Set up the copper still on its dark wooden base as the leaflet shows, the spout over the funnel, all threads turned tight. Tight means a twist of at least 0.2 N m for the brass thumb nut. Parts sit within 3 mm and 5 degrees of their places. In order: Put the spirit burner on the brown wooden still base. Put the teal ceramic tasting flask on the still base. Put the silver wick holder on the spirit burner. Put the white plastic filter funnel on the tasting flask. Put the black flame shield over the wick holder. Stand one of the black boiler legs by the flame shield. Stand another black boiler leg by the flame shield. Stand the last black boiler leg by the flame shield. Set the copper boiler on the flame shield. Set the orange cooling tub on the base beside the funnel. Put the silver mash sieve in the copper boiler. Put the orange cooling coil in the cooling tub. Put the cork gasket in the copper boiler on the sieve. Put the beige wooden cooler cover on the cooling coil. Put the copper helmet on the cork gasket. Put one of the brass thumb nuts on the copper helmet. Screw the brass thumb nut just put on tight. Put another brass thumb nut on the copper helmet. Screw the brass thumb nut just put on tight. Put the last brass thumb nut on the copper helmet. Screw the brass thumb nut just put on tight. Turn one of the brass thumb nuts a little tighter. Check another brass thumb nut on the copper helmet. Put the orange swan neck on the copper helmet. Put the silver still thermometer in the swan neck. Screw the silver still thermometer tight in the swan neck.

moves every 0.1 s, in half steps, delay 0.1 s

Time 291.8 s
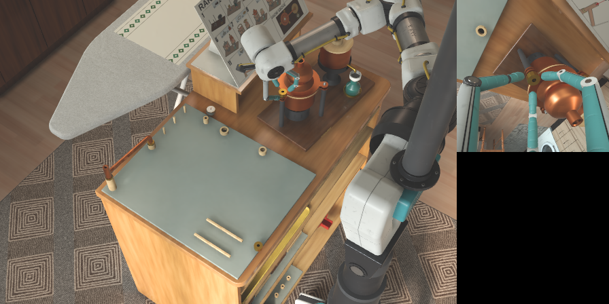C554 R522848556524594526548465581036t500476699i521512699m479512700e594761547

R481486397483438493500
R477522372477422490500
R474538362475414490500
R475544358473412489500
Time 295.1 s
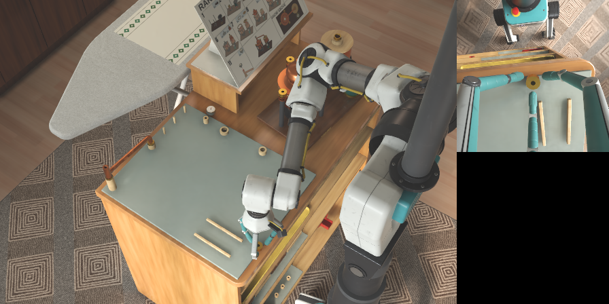C554 R500896450500600500404500470037t500475699i522513699m479512700e544792524

Rt500502500i498499500m503498500
Rt500508500i493496500m508496500
Rt500512500i490494500m510495500
Rt500503499i496498499m504498498
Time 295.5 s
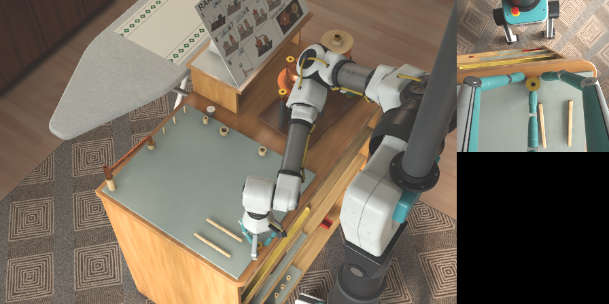C554 R501896450500600500404500470026t500480699i517510699m484509700e544792524

Rt500506498i491495497m509494496
Rt500510496i485491494m515491494
Rt500513496i484490494m517491494
Rm516491494
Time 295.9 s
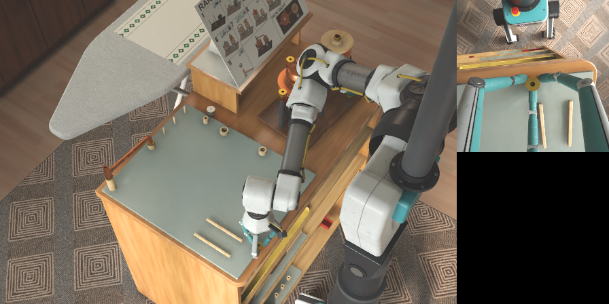C554 R501896450500600500404500470020t500483699i514508699m487508699e544792524

Rm515491494
hold
hold
R501478496e499484508
R502458500e499472516
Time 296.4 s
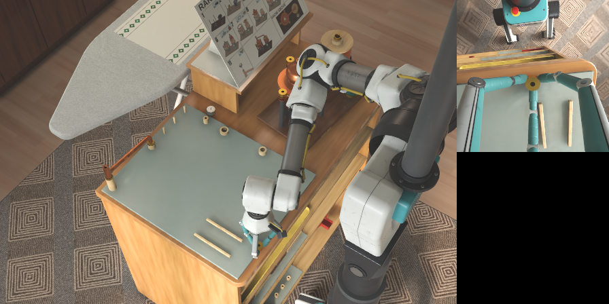C554 R501896450500600500404500470020t500483699i515508699m487508699e544792524

R509430518500492500500m514490495e511450534
R520416540500484500500e526432551
R535416571500472500500e554416568
R549426597500462498500
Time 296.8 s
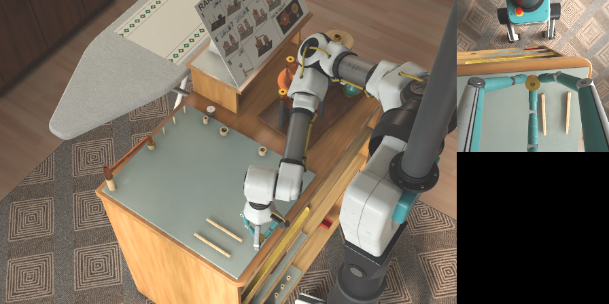C554 R503885455499600500407499464020t500483699i514508699m487508699e547783530

R556436613500456498500
R561442620500452498500
R561444622500452500500
R560444624500450500500
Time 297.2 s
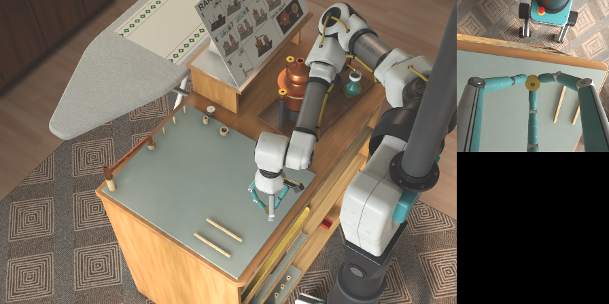C554 R512876474500600500418500442020t500483699i514508699m487508699e563769542

R560444624500450500500e650430539
R561444622500450498500e654438528
R560444624500450498500e656442516
R560444624502450498500
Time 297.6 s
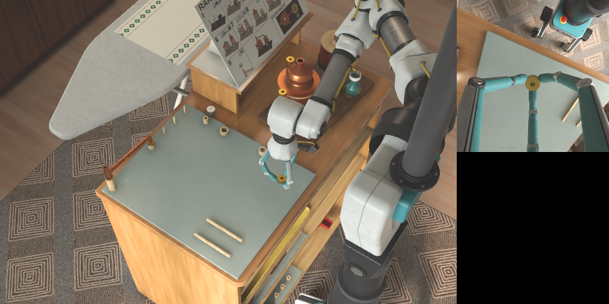C554 R521867494500600499437499423020t500483699i514508699m487508699e586759547

R560444624502450500500e657460492
R561444622502450500500i485490494m514489494
R563444622500450500500
R562444624502450498500
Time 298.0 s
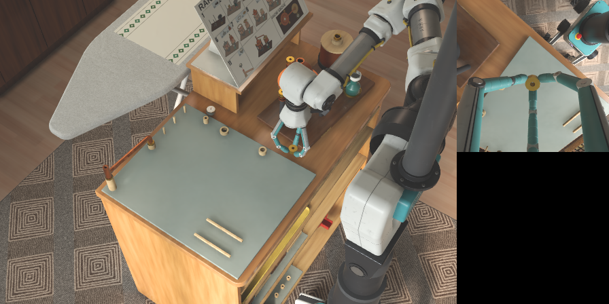C554 R530859514499600499459499409020t500483699i514508699m487507699e610752546

R562446624502450498500
R560446624502450498500
R560444624500450500500
R560444624500450500500
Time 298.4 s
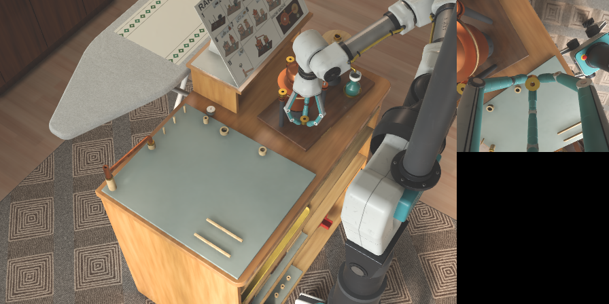C554 R540851534499600500485500401020t500483699i514508699m487507699e627749540

R562444624500450500500
R562444624502450500500
R562444624502450498500
R559452619502452498500
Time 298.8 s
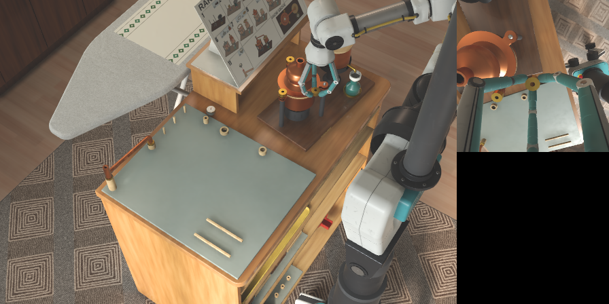C554 R549842554499600499512499401020t500483699i514508699m487507699e637749535

R547488593502462498500
R532528562502474500500
R517550531
R508552512
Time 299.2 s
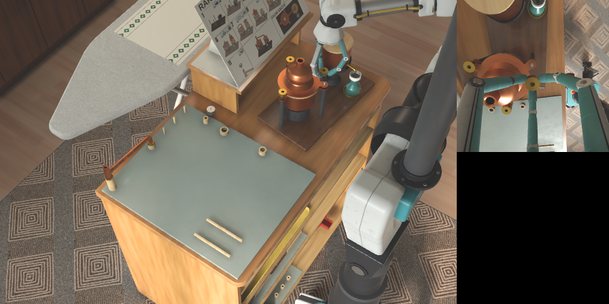C554 R555844567499600499529500404020t500483699i514508699m487507699e639749534

R502534502
Ri486489494m514490494
R501504496
hold
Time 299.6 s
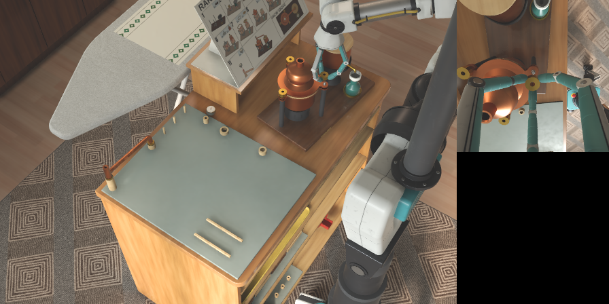C554 R555848568499600500529500404020t500483699i515508699m487507699e638750535

hold
hold
R504506499
R506514501500500498500
R510520504
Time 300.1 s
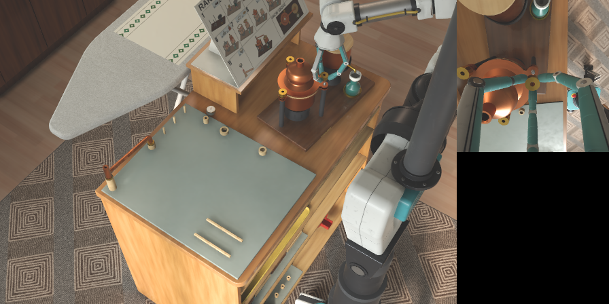C554 R556849568499600500529500404020t500483699i515508699m487507699e638750535

R508522503
R506518501
R502516498
R502512498m513489494
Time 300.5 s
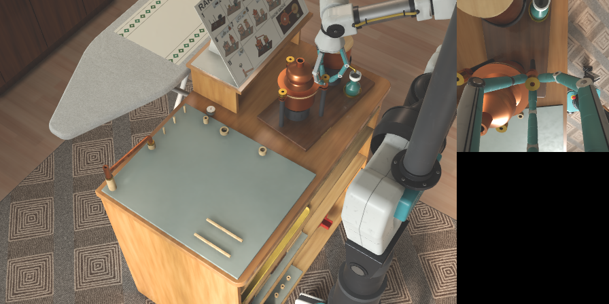C554 R557853568500600500529500404020t500483699i515508699m487507699e637750535

R501510496
R501506496
R501502496
hold
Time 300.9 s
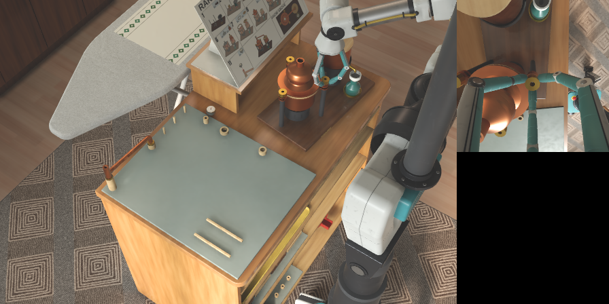C554 R557855569500600500529500404020t500483699i515508699m487507699e637750535

hold
R504496499504510515500
R509496497506522527500t500511496i487490494m512490495
R512496498506530539500
R513496496505534543500
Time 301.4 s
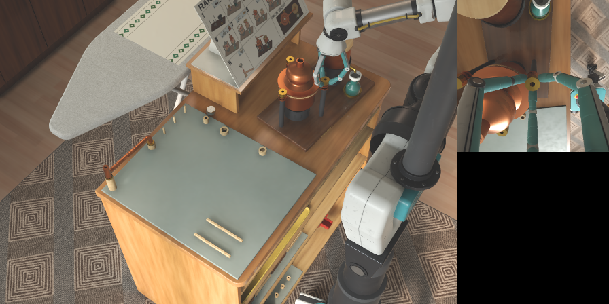C554 R557855569492600502523503403020t500483699i514507698m487507699e644751531

R512498498505536545500i488491496e585518429
R511498498501542545500e581526428
R509498497488572536500
R504498499471606528500
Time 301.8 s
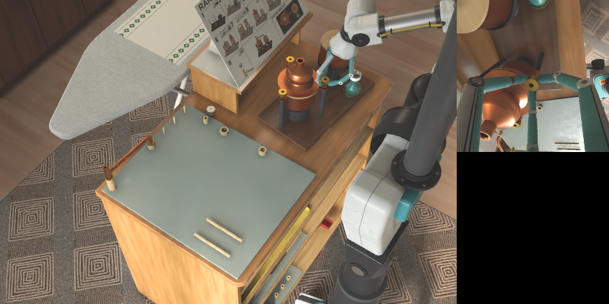C554 R557855569471595507502508400020t500483698i513508698m486508700e656753522

R500498498458632521500i490491497m514488494
R500498500448644518500e508510491
R500498500447650515500
R500498498445650515500
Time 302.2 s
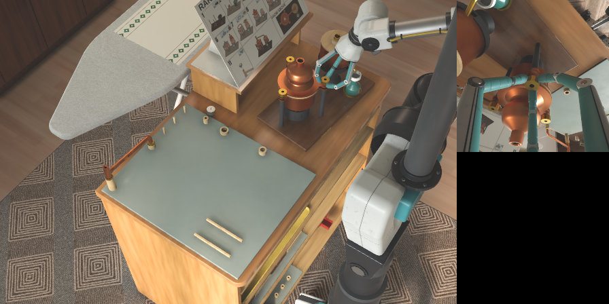C554 R557855569465593508439484422020t500484698i514508698m486508701e658755520

R500498498445652515500
R501498496443652515500t500509498i487491495m513486492
R501498496443652515500t500505500i491495497m508488495
R501498496443650515500
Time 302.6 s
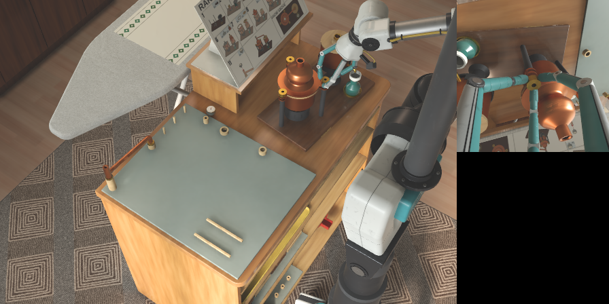C554 R557855569465593509406466498020t500485697i516508700m487509700e658754520

R501498496445650515500i489494496m508487495
R501498496445650515500t500508498i487493495m510487494e503506496
R501500496444652517500t500509498i485492494m511486494
R501500496442652517500t500510497i484492493m511486494
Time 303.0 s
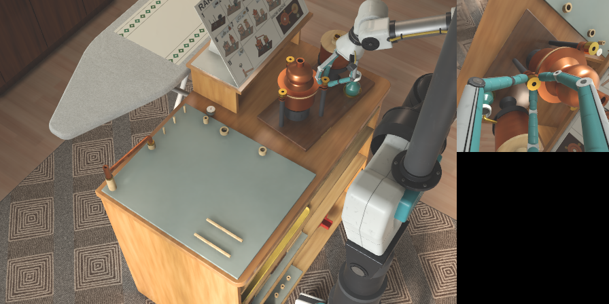C554 R557854569466594509440471574021t500483698i517508700m487508699e658755520

R499498496442652517500i483493493
R499498496443650515500m510487495
R499498496443650515500m509487496
R497498493445650515500t500508498i487495496m506491498
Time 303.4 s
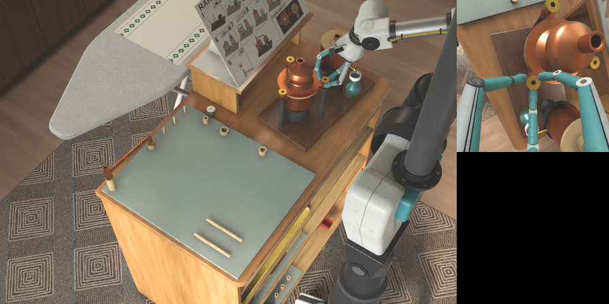C554 R558855569465593508516497599020t500482699i516507699m488507697e658755520

R497498493445652515500t500503499i496498499m502497500e503506496
R497498495447644515500t500500499i501501501m499501501
R497498495460606511500t500499499i502501500m498501500
R496498497476562508500i502502500m497500500
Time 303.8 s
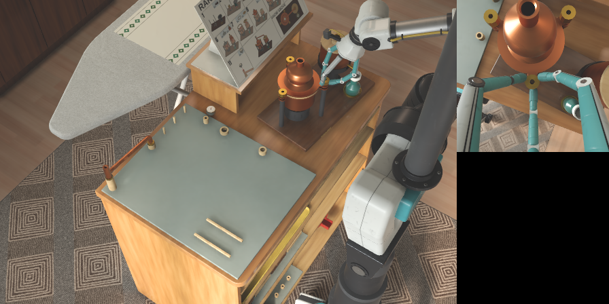C554 R558855569465593509580525555023t500481699i517508700m488510698e658755519

R496498497t500498500i503502500m497499500
R498498498498510502500t500496500i504502500m496499500
Rt500497500
Rt500499500
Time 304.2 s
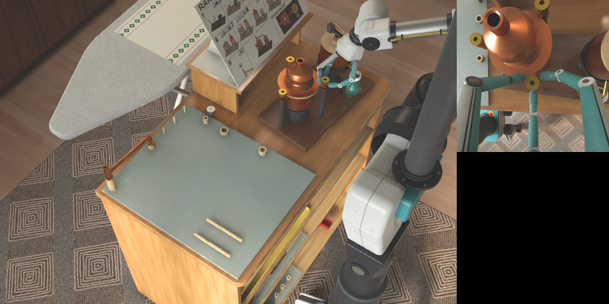C554 R557855569465593508588530537030t500477699i520510700m483510698e658755519

Ri501501500m498501500
R499498496502492498500t500500501i500502500m498502501
R499498496517456495500t500499501m497502501
R498496498534414491500e500500500
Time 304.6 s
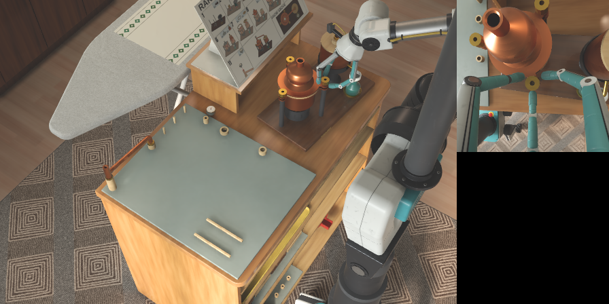C554 R557855569465593508586528542034t500477699i521512700m481511699e658755519

R500498498546378490500t500499500
R501496496551362488500m499500501
R501498496553356487500
R499498496555354487500e498498502
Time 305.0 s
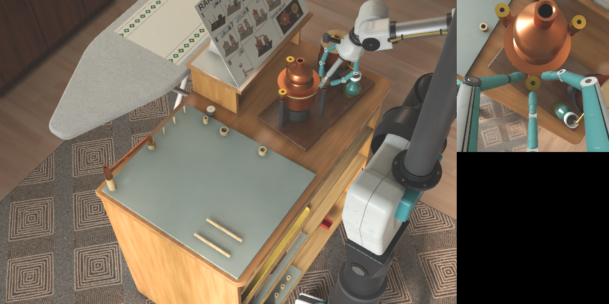C554 R557855569465593508540507592036t500476699i521512700m479512700e658754519

R498498498557352485500
R499498496557352487500
R501496496555352487500
R499498496555352485500e497494504
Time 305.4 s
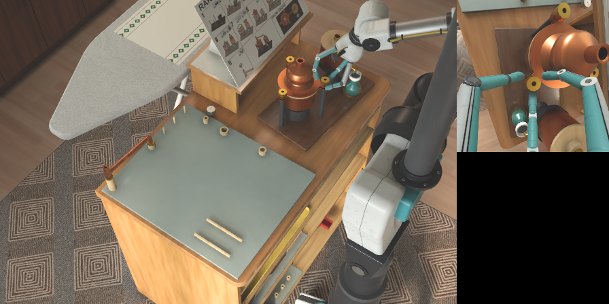C554 R557855569464593509462477590036t500476699i521512700m479512700e658753520

R501498496555354485500
R500498498555354485500
R500496498555352487500e498498502
R499498496555352487500
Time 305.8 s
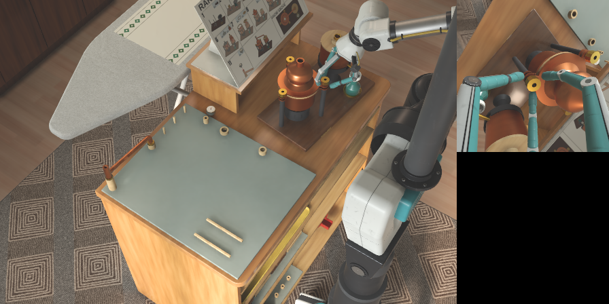C554 R557855569465593508411464527036t500476699i521512700m479512700e657752520

R499498496555352487500
R501498496557352487500
R501498496557352485500e498496502
R501496496557352485500
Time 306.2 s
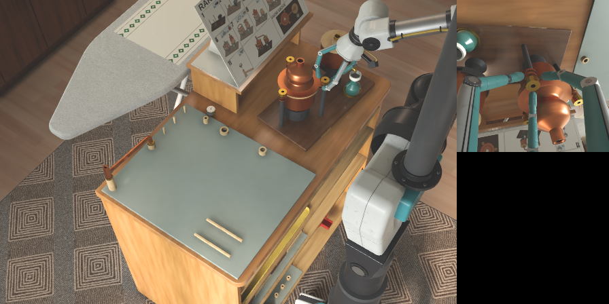C554 R557855569465593508420474446036t500476699i521512700m479512700e657751520

R499496496555354485500
R498498498555354487500e498498502
R498498498555354487500
R500498498555352487500t500502500i497499500m503499500
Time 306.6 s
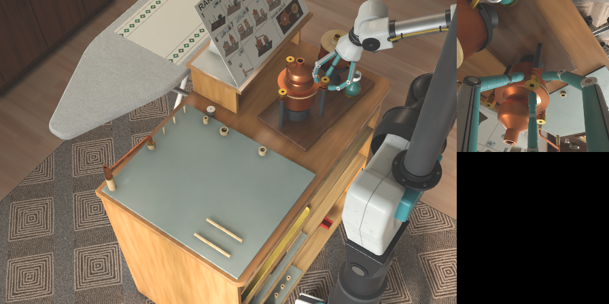C554 R557855569465593508483502401036t500476699i521512700m479512700e657751521

R501496496555352485500t500508500i492496500m508496500
R501498496553360487500t500501499i498499499m503499499e500498498
R499498496538400490500t500506498i492495497m508495497
R501498496519452495500t500504500i500499500m503498500
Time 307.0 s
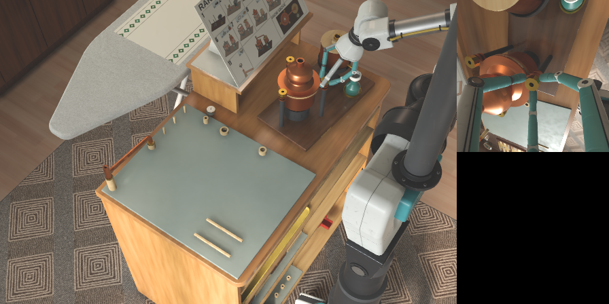C554 R557855569465593508554527420025t500480698i516510699m485509699e656750521

R501496496493520503500t500502501i502500501
R500496498472576508500t500499500i498498500m502500500
R500498498458614511500t500504498i491494497m508496497
R500498498451634512500t500506497i489494496m509494496e498506500
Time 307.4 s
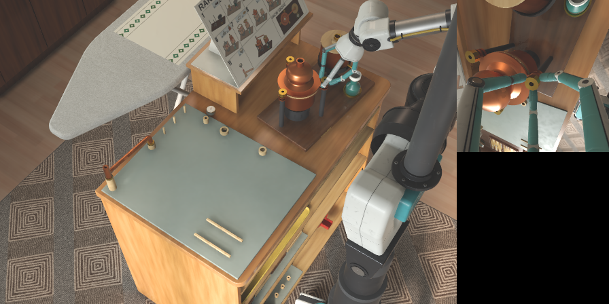C554 R557855569465593508533520408023t500481699i516509699m487510699e657750521

R498498498447642513500i492496497m508492496
R498496498447646513500m507491496
R500496498447646513500
R500496498445646513500m507490496e503506496
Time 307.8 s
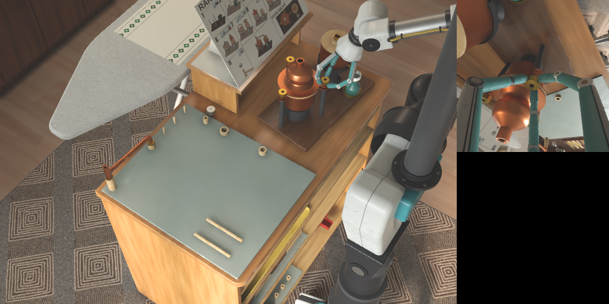C554 R557855569465593509458493410021t500483698i515508699m487510699e657751521

R501496496445646515500i492497498
R501496496445648515500t500505499i491496497m509488495
R503496496445648515500t500504500i493497498m507489496e503506496
R503498496445648513500i494497498
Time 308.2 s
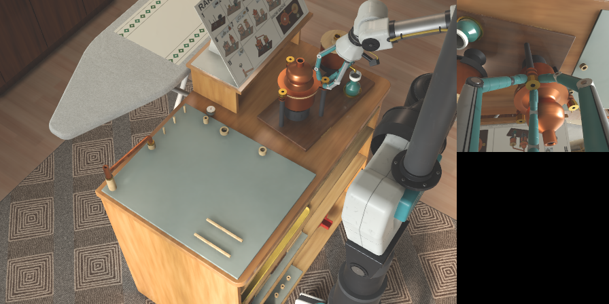C554 R557855569465593509409469471021t500482698i514509699m486509699e657752521

R503498496445648515500m508489495e503508496
R503498496445646515500t500505499
R501498496445646515500t500506498i493495497m509489495
R501498494445646513500t500508498i491494497m510488495e503508496
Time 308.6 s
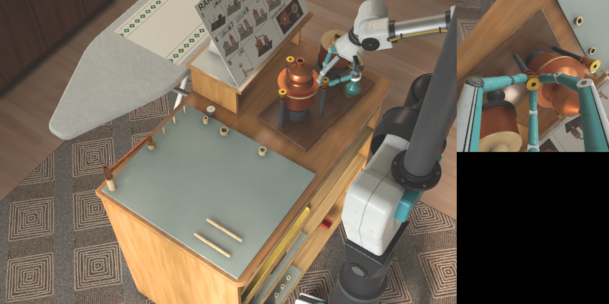C554 R557855569465593509422466552021t500482698i514509699m487509698e657752520

R501498494445648513500t500509497i489493495m511487494
R501498494445648513500m510487495
R499498494447648515500i488493495e503506496
R499498492447646515500i488494495m508488496
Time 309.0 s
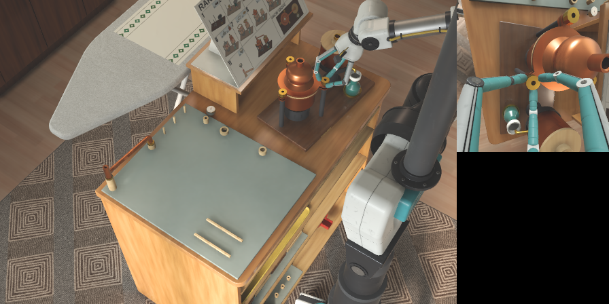C554 R558855569466594509487486598020t500482698i515508699m488508697e657753520

R499498492447646515500e503508496
R497498491445646515500t500507498i491496497m505491498e503510496
R497498493445646515500t500502499i497499499m502497500e500502500
R495498493447640515500t500499500i501500500m499501501
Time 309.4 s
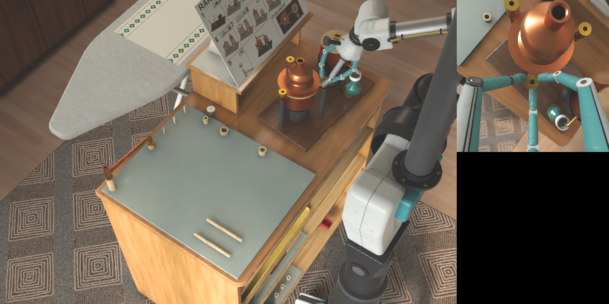C554 R558855569466594509561515578020t500481698i515508699m489507696e658755519

R495498495462604512500i501501500
Rt500499500i502501500m498500500
Rt500498500i502502500m497499500
Rt500498500m497499500
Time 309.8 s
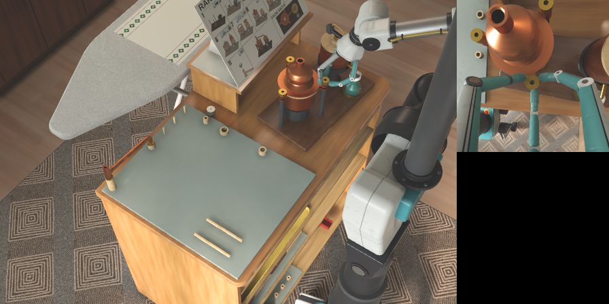C554 R558855569465593509587529541026t500479698i517509699m487511697e658754520

Rm497498500
Rt500501500i501500500
R499498496502494498500m500498500
R499498496517456495500
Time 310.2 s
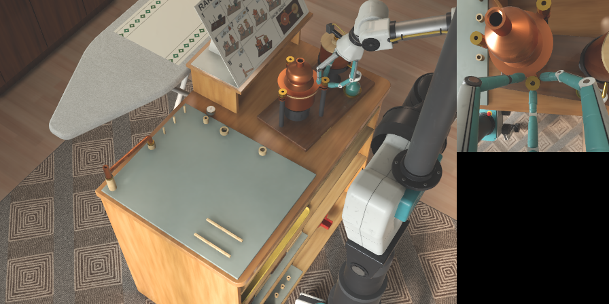C554 R557855569465593509587529540028t500479698i519510699m484509697e658754520

R501498496532414491500m501500500
R500498498544380489500
R500498498551364488500m502501500e498498502
R498500498553356487500
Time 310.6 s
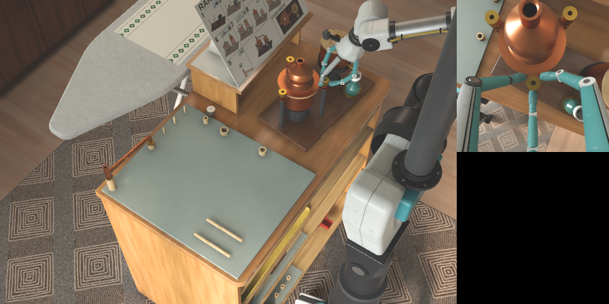C554 R557855569465593509555513583028t500479698i519510699m484510697e657753520

R498498498555354487500
R499498496555352487500m502500499
R498498498555352487500e498496502
R499500496555354485500
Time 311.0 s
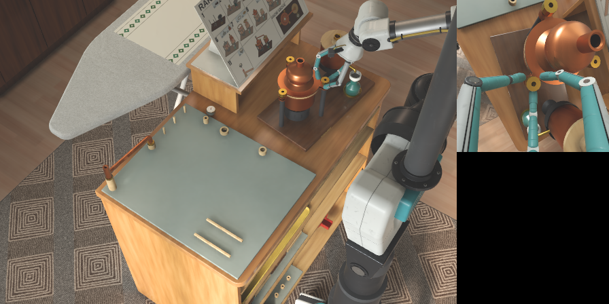C554 R557855569465593508479484596028t500479698i519510699m484510697e657752520

R498498498555354485500m502500500
R499498496555354485500
R499498496555352487500m502499500e498498502
R501498496555352487500m502499499
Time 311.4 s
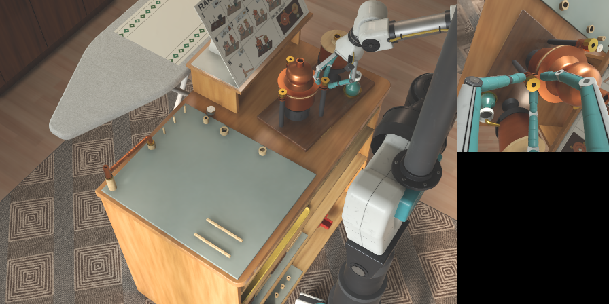C554 R557855569465593509418465545028t500479698i519510699m485510697e656751521

R501498496555352487500
R501498496555354485500
R499498496555354485500e498496502
R499496496555354485500
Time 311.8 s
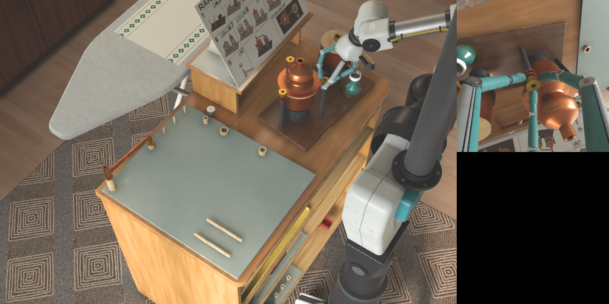C554 R557855569465593509412470464027t500479698i519510699m484509697e656750521

R501498496555354485500
R501498494555352485500m503500500e500498498
R501498496555352487500m503500500
R501496496555352487500
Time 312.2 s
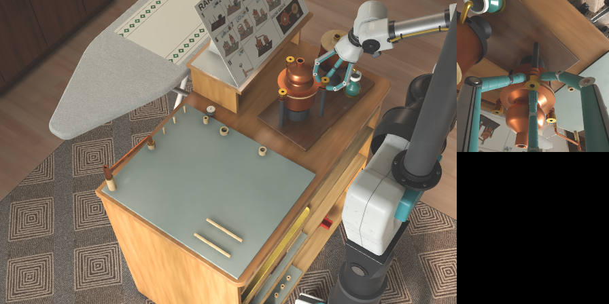C554 R557855569465593509465496406027t500479698i519510699m485510697e656750521

R501496496555354487500t500500501i498500500m497502502
R501496496555354487500t500506501i496499500m494501502e498498500
R501498496553362487500t500503501
R498498498538400490500t500500501i496498500
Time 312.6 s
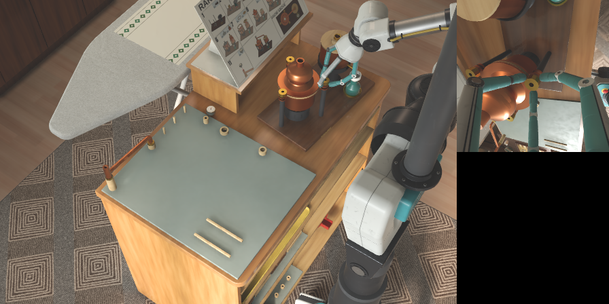C554 R557855569465593508541523412027t500482700i516510699m481511699e656749521

R498498498519452495500t500502499i496497499m504497499
R498496498493520503500t500508497i491494497m511494497
R498496498472576508500t500509497i490493496m512494497
R499496496458614511500t500504498i494495497m503498499e501506496
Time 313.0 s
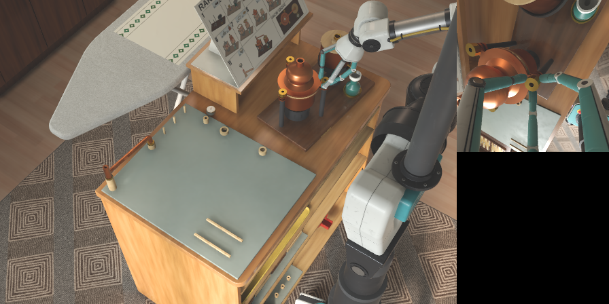C554 R557855569465593509547526416022t500483699i515510699m486509698e656749522

R501496496451634512500t500504499i492494497m503496499
R501496496447642513500t500506498i490494496m505495498
R501496496447644513500i488494496
R501496496445646515500i488495496m506494497e500506498
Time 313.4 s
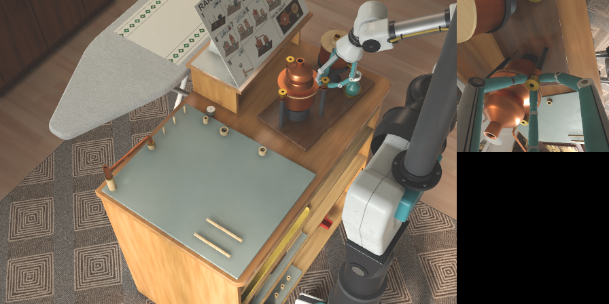C554 R557855569465593509477501403022t500483698i516509699m486510698e656750521

R501496496445646515500m506493497
R499496496445648515500i489496497
R499498496445648513500e500506498
R499498496445648513500
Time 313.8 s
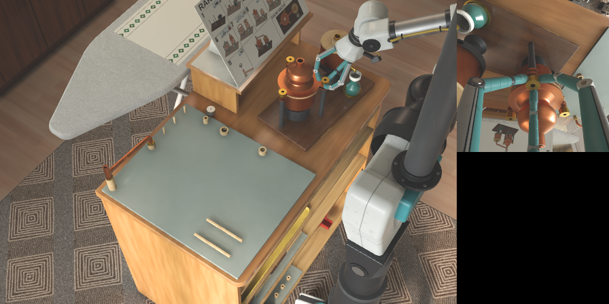C554 R557855569465593509416474452021t500483698i514510699m486510699e656750521

R499498496445646515500
R499498496445646515500t500507499i490494496m508491496
R499500496445646515500t500509498i489493495m509490495
R499500496445648515500t500510498i488491495m511489495
